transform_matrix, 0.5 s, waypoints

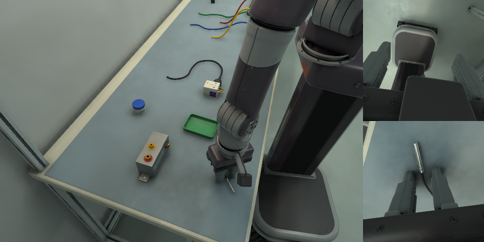R 301 -398 854, -1 0 -100, 48 -88 -1, 26. L 450 -17 959, 0 0 -100, 0 -100 0, 94. Camera 630 -448 1420, -66 -13 -74, -16 99 -3
right matrix: 0.877 0.480 -0.006 0.301 0.480 -0.877 0.003 -0.398 -0.003 -0.006 -1.000 0.854; gripper: 0.026
left matrix: 1.000 0.000 -0.002 0.450 0.000 -1.000 0.002 -0.017 -0.002 -0.002 -1.000 0.959; gripper: 0.094

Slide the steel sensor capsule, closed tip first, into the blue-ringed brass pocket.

right matrix: 0.877 0.480 0.001 0.299 0.480 -0.877 0.009 -0.398 0.005 -0.007 -1.000 0.854; gripper: 0.000
left matrix: 1.000 0.000 -0.001 0.450 0.000 -1.000 0.001 -0.017 -0.001 -0.001 -1.000 0.959
